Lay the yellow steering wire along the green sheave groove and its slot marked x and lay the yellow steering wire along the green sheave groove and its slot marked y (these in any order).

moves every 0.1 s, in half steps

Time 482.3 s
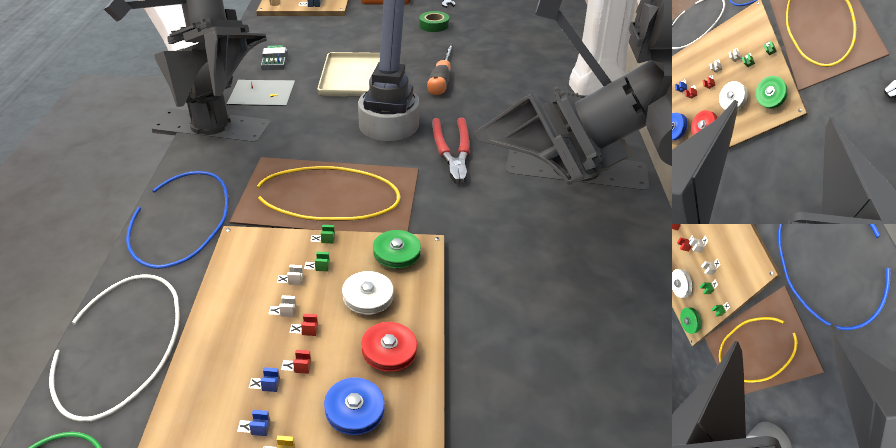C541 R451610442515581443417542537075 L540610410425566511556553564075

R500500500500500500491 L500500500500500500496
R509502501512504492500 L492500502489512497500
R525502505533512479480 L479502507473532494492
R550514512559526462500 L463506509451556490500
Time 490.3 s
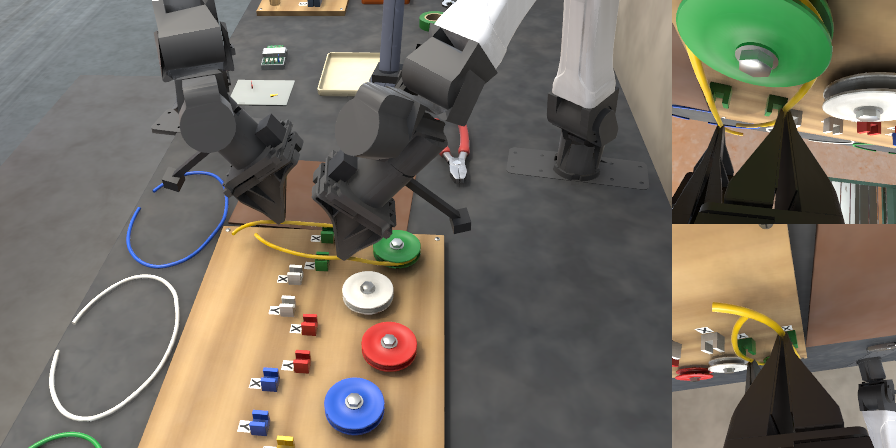C541 R478639409558581489509507599002 L493639394433574496494489401002

R471506501500510513500
hold
hold
R472506496504508513500 L488482508
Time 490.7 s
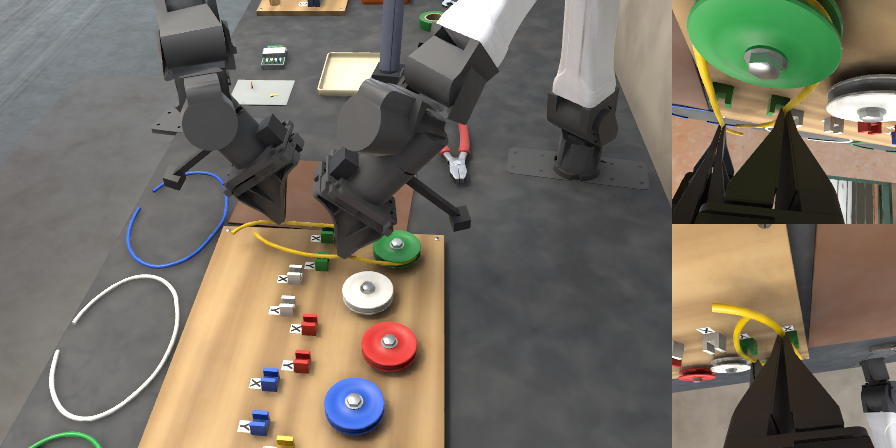C541 R478639409558581488510508599002 L493639395433574495495489401002

R470508493507508515500 L486482509499502504500
R472514492506506513500 L487490511503502501500
R471524494506504511500 L487500511504502499500
R472530498 L485506507
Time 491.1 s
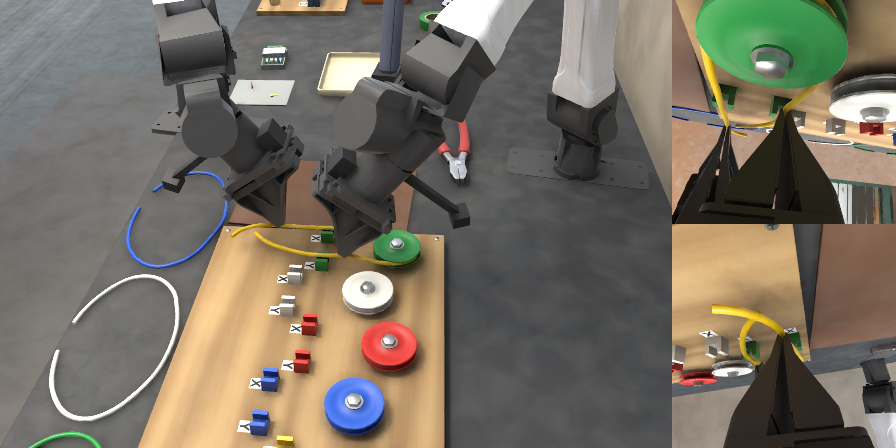C541 R478640408557581490509505599002 L493640395434575495495489401002

R472532498503506510500 L485510507502500499500
R473534500 L485508507501500497500
R472536505502506508500 L487508506503502497500
L487504506
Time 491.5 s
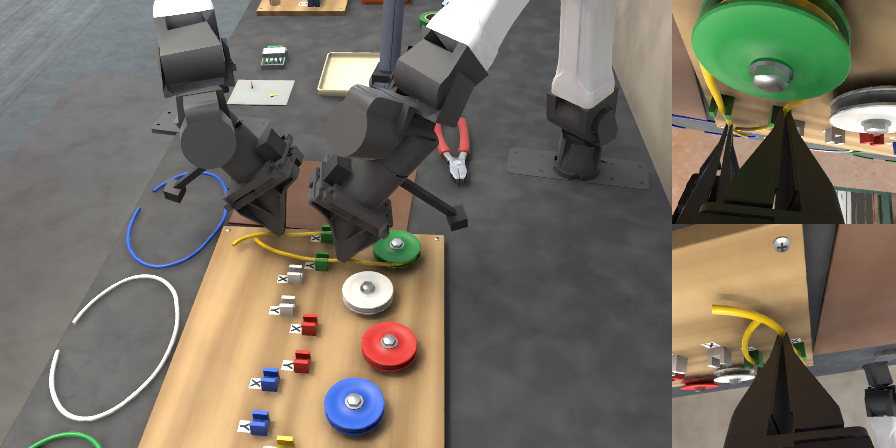C541 R478643408559580489509506599002 L493642395437577495495489401002

R472524505 L487500506503502501500
hold
hold
R485504498502496512500
R496490493501488510500 L487502506
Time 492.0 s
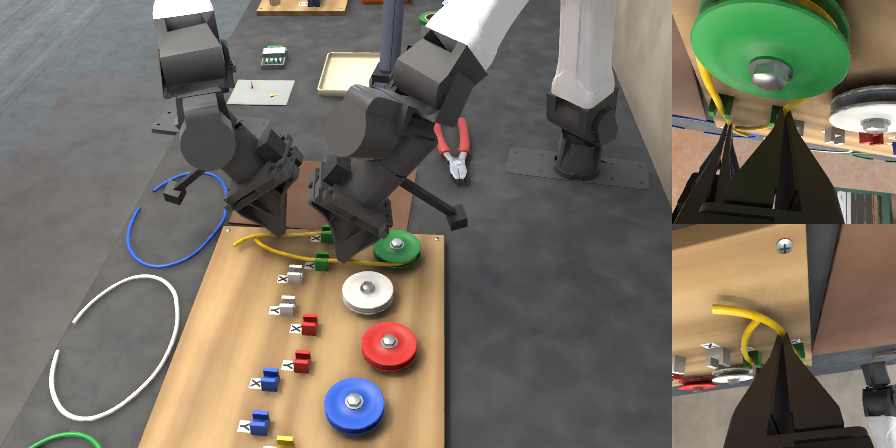C541 R478643408559580491506507600002 L493642395437578495495489401002

R501486491501484510500 L492506502
R503490491500482506519 L497508497501502504511
R496496489501484504500 L498508494502502506500
R493498485501488504539 L496508495504502505524
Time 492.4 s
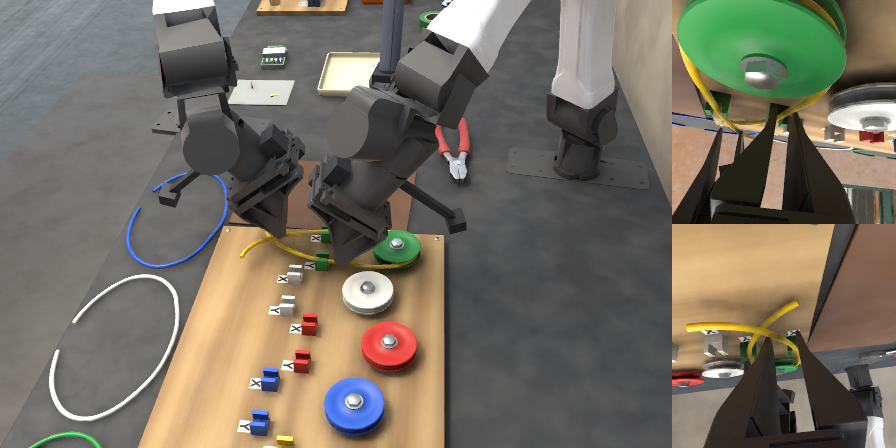C541 R479640406558582498495506600031 L492642394435576495495489401024

R494500489501490502500 L496506489503502503500
R495502491 L495502483501500504500
L493498483
hold
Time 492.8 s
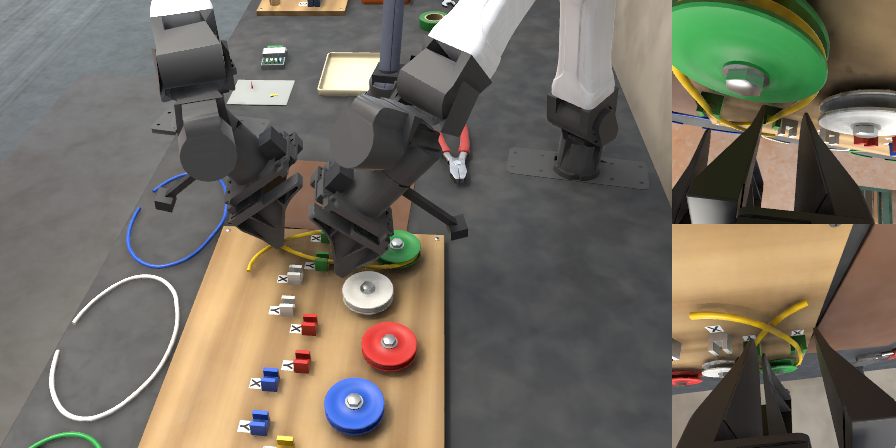C541 R478640405557582499492507599048 L493643393435575496495490401031

R499502496502498499500 L492494494497502503500
hold
hold
R494482495499500498500 L501476496
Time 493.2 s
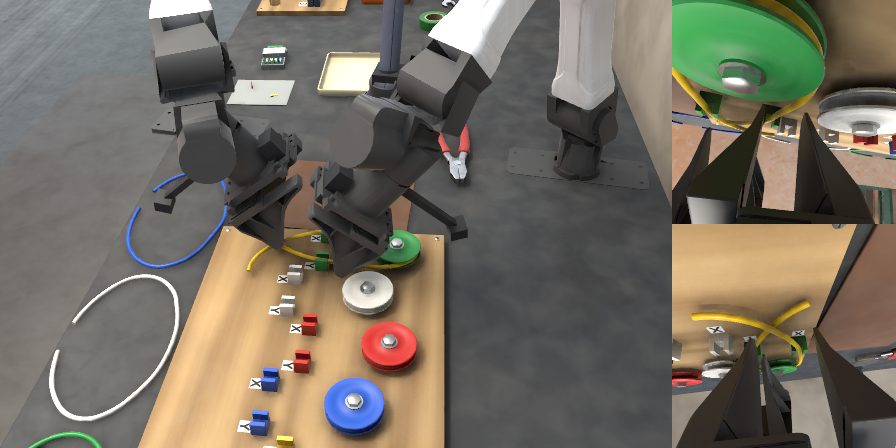C541 R478640405557582500491506599048 L493642392434575495495490401031

R489464493496500495500 L508456498497502505500
R486456494 L512444498
R484454497496500495500 L515442495497502503500
R477448499496498493500 L527438494496506501500
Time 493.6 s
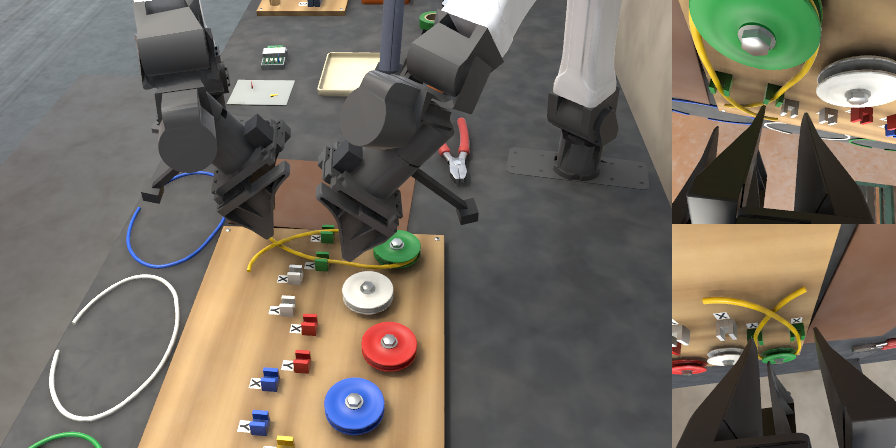C541 R475635404559581500491506599048 L496635393434575496494489401031

R466440500496498493500 L541432496496508501500
R458436501498500492500 L552428498498510501500
R456434501498500492500 L557426501498510501500
R456434506497498490500 L561426502498512501500
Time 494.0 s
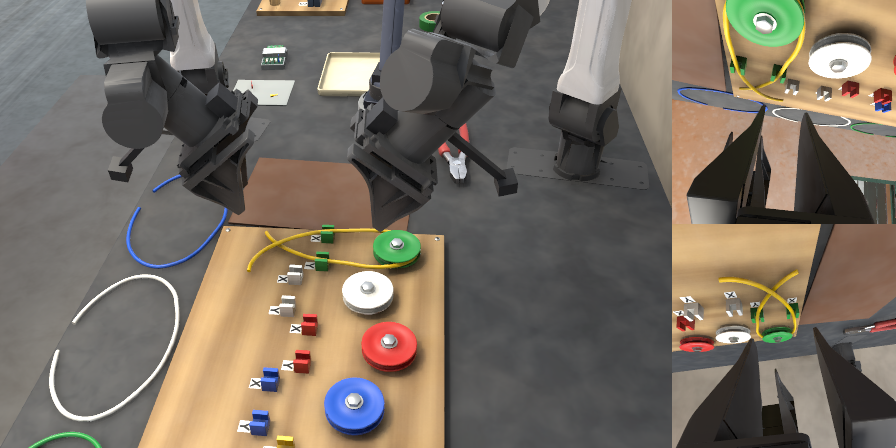C541 R466624405562579501491506599048 L507623393435576499488489401031

R458436507 L560432504498512501500
R474452504496500495500 L539452504
R490472501 L518474503
R498486501497500497500
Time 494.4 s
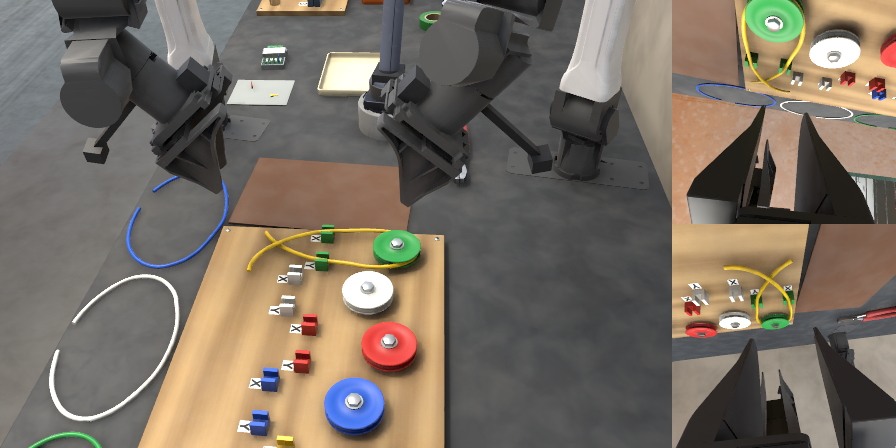C541 R462618406564577501491507599048 L513617393436577502484489402031

L500488500
hold
hold
hold
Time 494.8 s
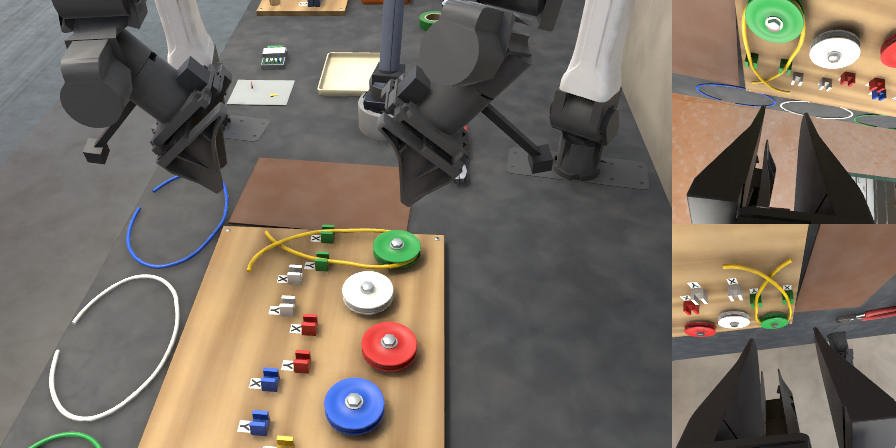C541 R462618406564577501491507599048 L513617393436577502484489402031

hold
hold
hold
hold
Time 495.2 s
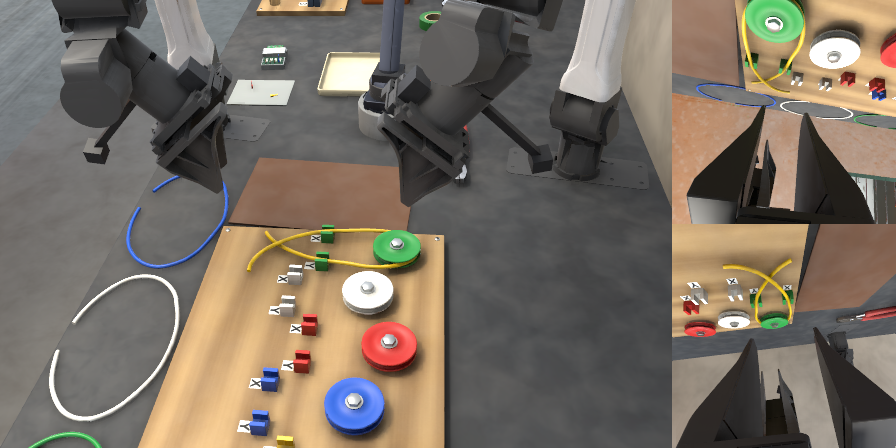C541 R462618406564577501491507599048 L513617393436577502484489402031

done
